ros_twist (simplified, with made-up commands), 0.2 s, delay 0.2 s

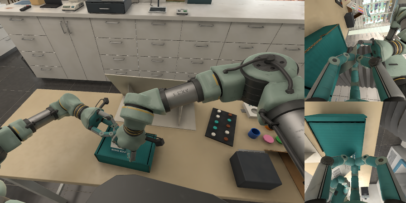R 328 166 120, -1 24 -97, -88 46 12, 0, tips 0 -8 132, 6 3 132, -7 3 133. L 380 225 144, -21 -97 -13, 34 -20 92, 0, tips 0 4 146, 7 -4 145, -5 -4 146. Base. Camera 105 22 622, 68 16 -72, 23 -97 0

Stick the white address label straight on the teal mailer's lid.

right_twist: {linear: {x: 0.004, y: 0.019, z: -0.011}, angular: {x: 0.00, y: -0.04, z: 0.00}}
right_gripper: {position: 0.000}
right_thumb: {thumb_x: 0.000, thumb_y: 0.000, thumb_z: 0.000}
right_index: {index_x: 0.000, index_y: 0.000, index_z: 0.000}
right_middle: {middle_x: 0.000, middle_y: 0.000, middle_z: 0.000}
left_twist: {linear: {x: 0.019, y: -0.001, z: -0.027}, angular: {x: 0.00, y: 0.00, z: 0.00}}
left_gripper: {position: 0.028}
left_thumb: {thumb_x: 0.000, thumb_y: -0.005, thumb_z: -0.005}
left_index: {index_x: -0.005, index_y: 0.000, index_z: -0.005}
left_middle: {middle_x: 0.005, middle_y: 0.000, middle_z: -0.010}
cmd_vel: {linear: {x: 0.000, y: 0.000}, angular: {z: 0.00}}
